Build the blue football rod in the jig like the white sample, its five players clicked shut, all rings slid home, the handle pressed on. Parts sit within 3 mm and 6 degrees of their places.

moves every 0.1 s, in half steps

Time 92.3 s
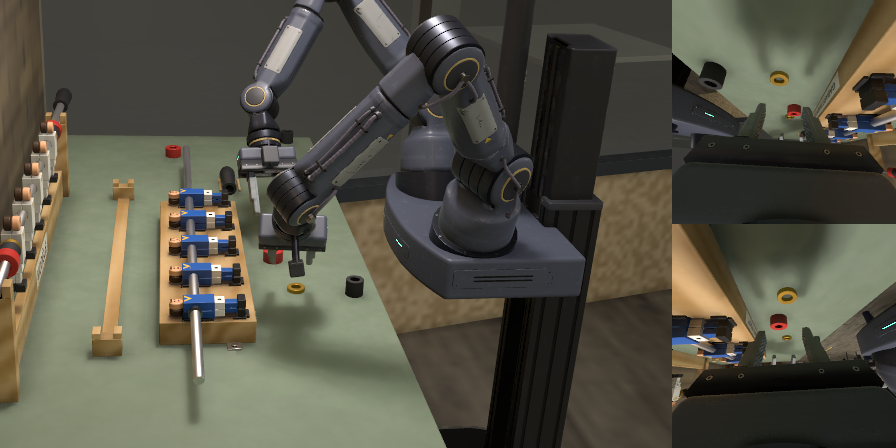C522 R479678694516574434597500524052e500574772 L490679645495574567400500492052e544576606

R512532504492518499500 L510526520510480503500
R506520501 L506518508504492502500
R501508502 L505510504
hold
hold
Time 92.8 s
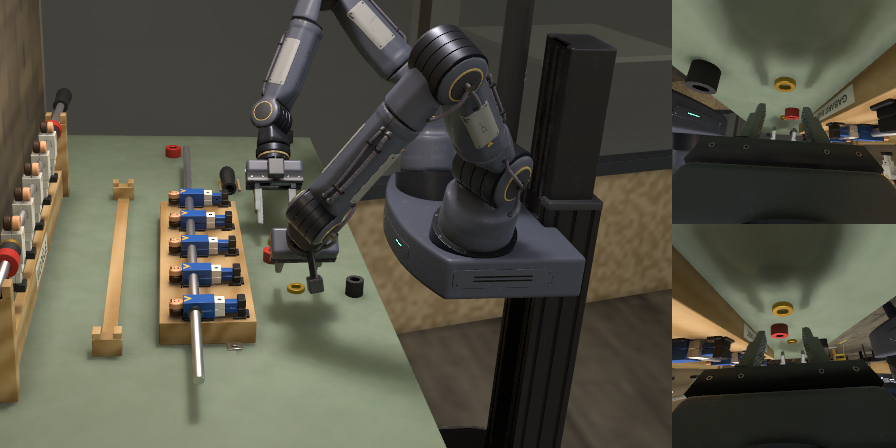C522 R480683695511571431599500516052e497578776 L492683648488571570401500483052e544578603

R503500500 L500498500
hold
R503506500 L501506502
R503514500499500498500 L504516502
R502528499 L504528502
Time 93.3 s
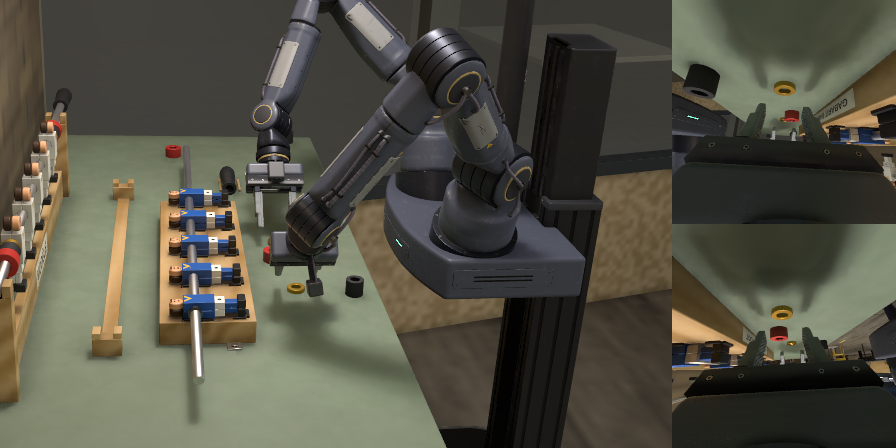C522 R480685694511571431599500516052e496580776 L491685648488571570401500483052e544579603

R502536499 L503534500
R502532499 L501530502
R502520499 L503520500
R503508500
L503502500
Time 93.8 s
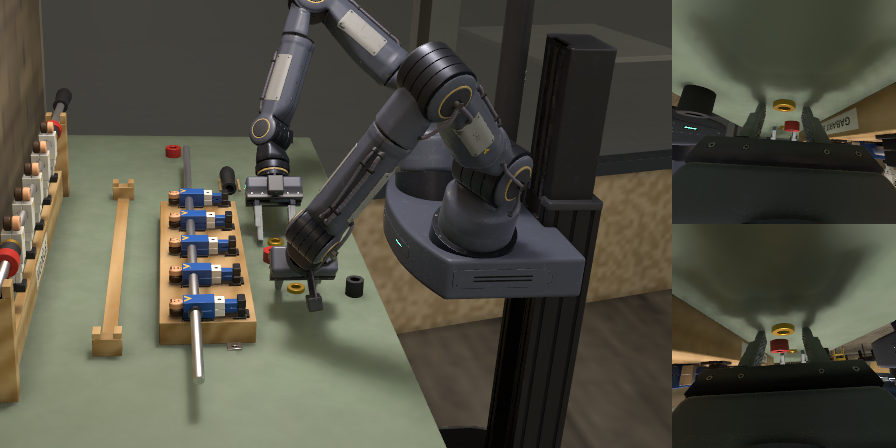C522 R481692694512571430599500516052e491586777 L492691648488571570401500483052e541584600

hold
R501500502500500500460 L501498502500502500460
R501500502500500500460 L501498502500502500460
R501498502500500500460 L501498502500500500460
R501498502498500501460
R503498500498500501469
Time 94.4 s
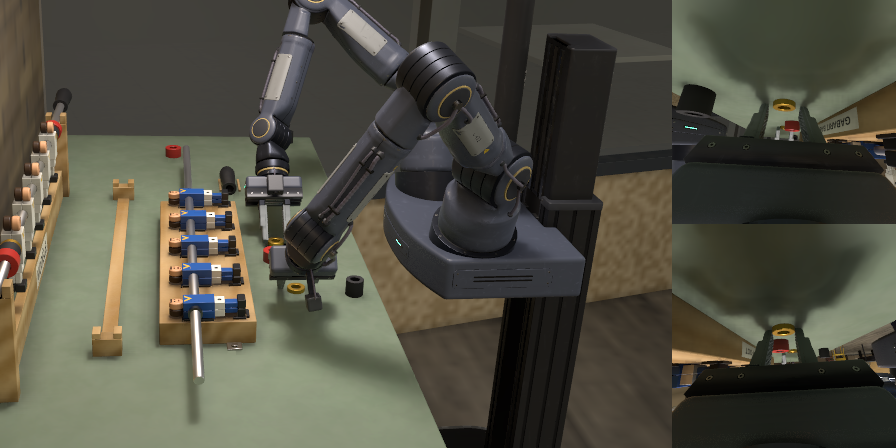C522 R480692694512571430599500516030e491586777 L492691648489570570401500484036e540584600

L501500502500500500464
hold
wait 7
R500500500
hold
hold
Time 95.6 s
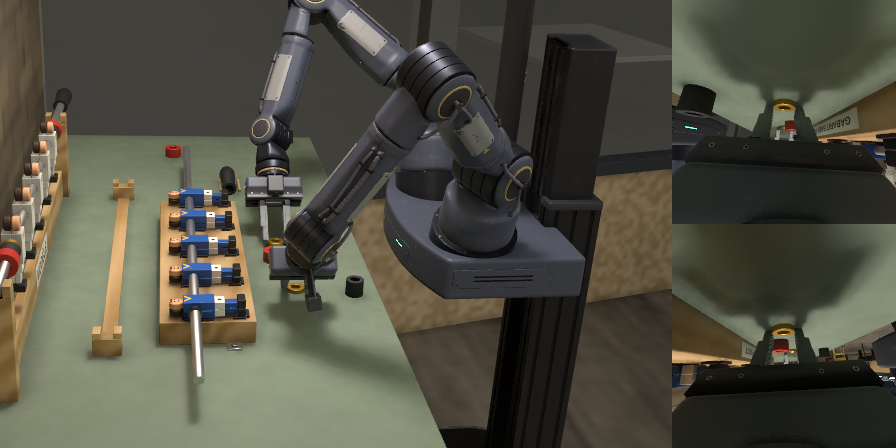C522 R480692694512570430599500516030e491586777 L492691648489570570401500484030e540584600

hold
R501488502 L502490499
R499476506503500500500 L500476497497500500500
R492460520508500501500 L497460482492500499500e520466518
R480448541517500503500 L493450463483500497500
R463442568528500505500 L484444433472500495500
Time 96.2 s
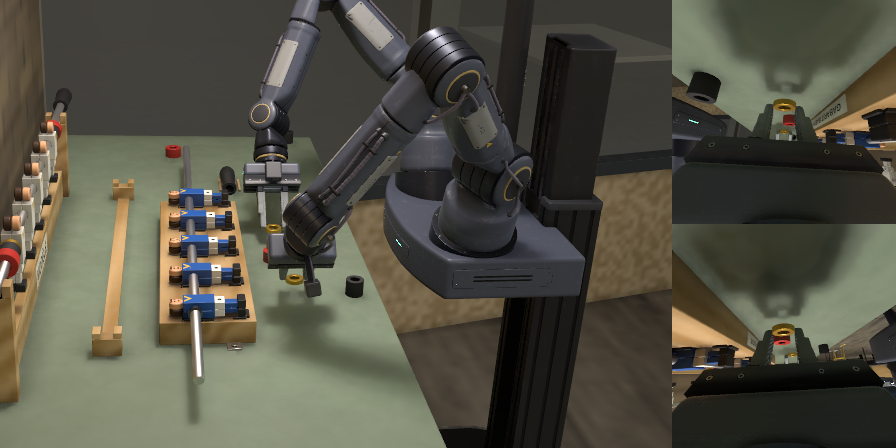C522 R478684698511575434599500516030e498576774 L491684644489575565401500484030e544578604

R448444593539500507500 L477442409461500493500
R440448612546500506500 L471446390455500493500
R434450621552500507500 L469450377450500492500
R432452625553500509500 L468452373447500491500
R430452629556500509500 L469452370445500492500
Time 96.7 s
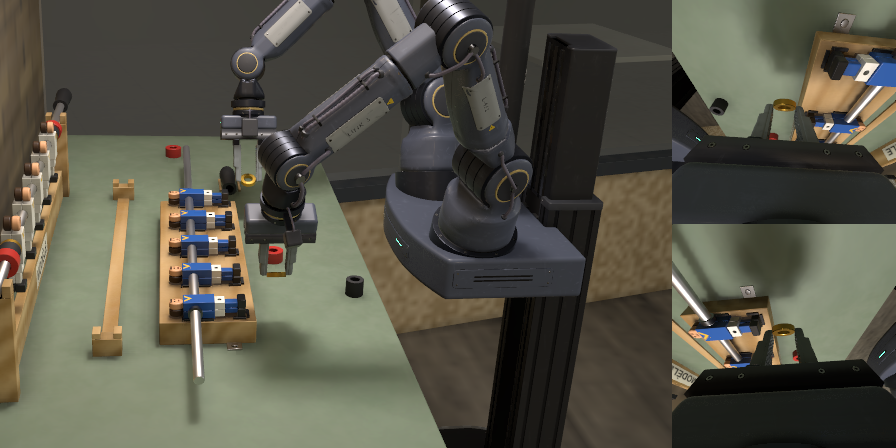C522 R464672723506594465599500516030e514562765 L484672618495594535401500484030e546568615

R429460634556500509500 L468458366444500491500
R429470634556500509500 L468470366444500491500
R425486637559500510500 L466486362441500490500
R424498635559500510500 L466500362441500490500e440532506
R425506637559500510500 L466508360441502490500
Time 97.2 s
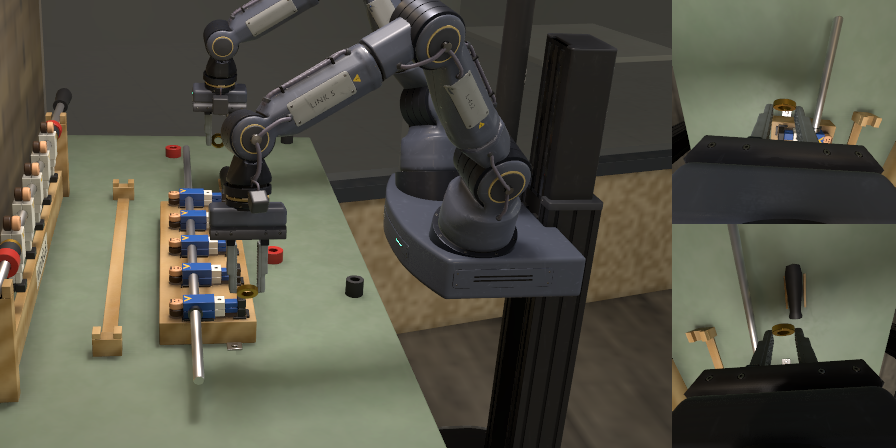C522 R442664761497598520599500516030e510564755 L474664578504598480401501483030e536571619

R427510635557500511500e441548459 L466514360441502490500
R428516633556500509500 L466518367443502492500
R432522625553500509500 L469524380445502492500
R444536604546498509500 L474538401455502493500
R459548571533498506500 L481550432468500496500
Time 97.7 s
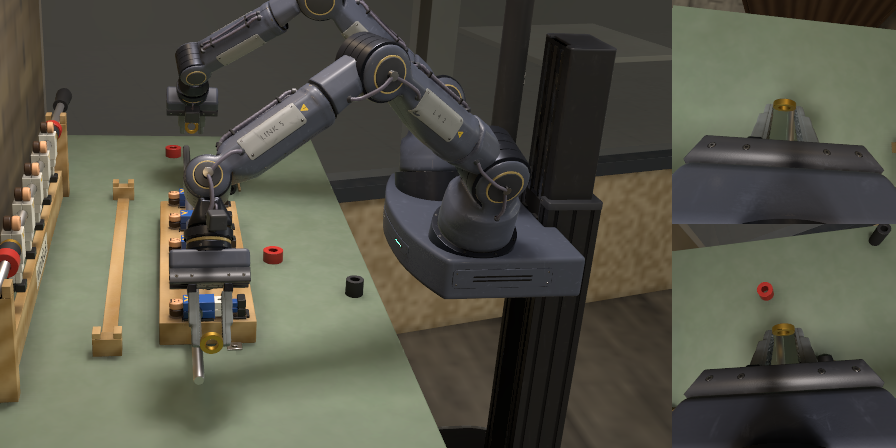C522 R425668791491580559599500515030e495579745 L466668547511579439401501483030e517586621

R477558541522498504500 L490560465480500497500
R492558513 L497558495492502499500
R502546499 L502546506
R504526495500500500500 L501526509
R503512498 L502510506
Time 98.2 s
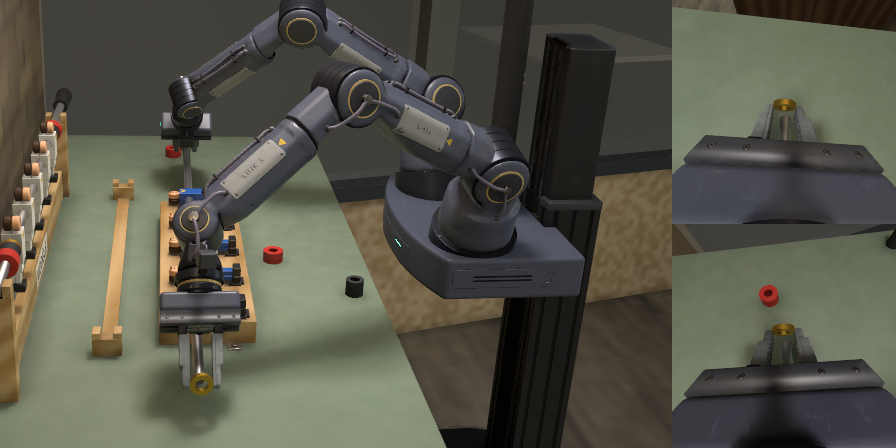C522 R421681798488571569599501516030e488591740 L464681541512571430401500484030e510596621

R502504499 L502502503
hold
hold
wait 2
L504498502
L506498501
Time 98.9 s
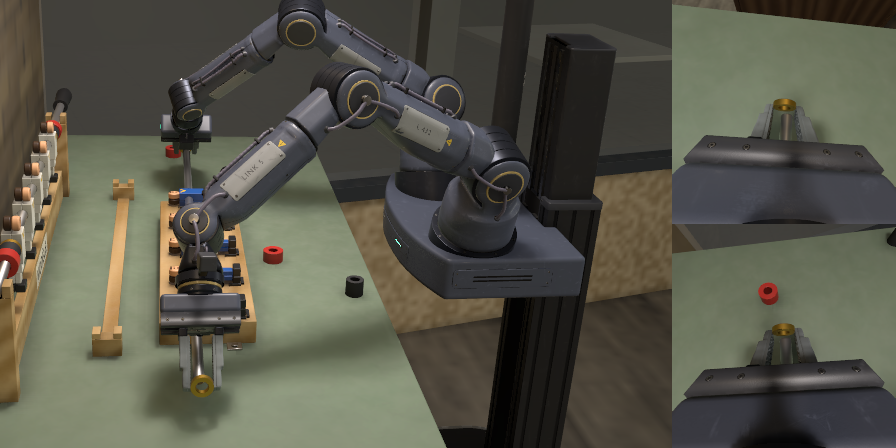C522 R421682797488571569599500516030e487591740 L464682542512571430401500484030e509596621

hold
hold
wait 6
R503498498 L497498502
R507498495503500500500 L492496503
R506498491 L493496505
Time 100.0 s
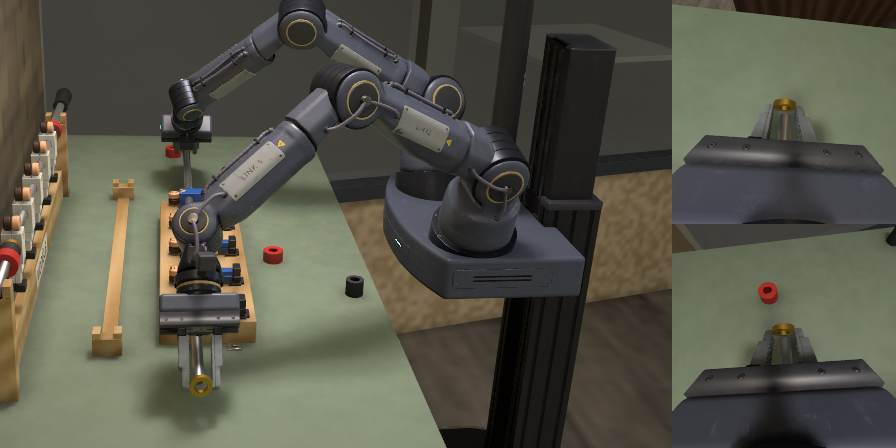C522 R421682797488571570599500516030e488591739 L463682542512571430401500484030e509597621

R504500488 L499498508
R504500488 L499498513
R503500490 L500498514
L500498514
L499498513
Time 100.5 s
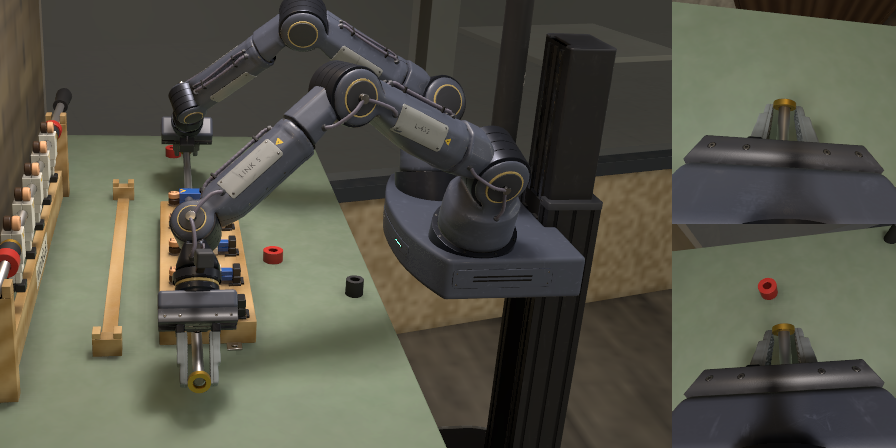C522 R422682794488570570599500516030e488591737 L462682545512571430401500484030e509596623

R503498500
hold
hold
hold
R503500490 L501498512
R506500474 L500498524
